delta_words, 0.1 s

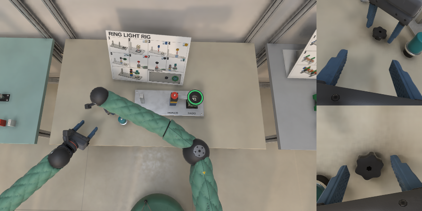R -263 1075 268, 0 100 0, -54 0 84, 68. L -350 1009 151, 37 55 75, 90 -1 -44, 70. Base. Camera 1106, 1 97 25, 100 -1 0

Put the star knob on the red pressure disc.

R down 10 L right 0 B500500500
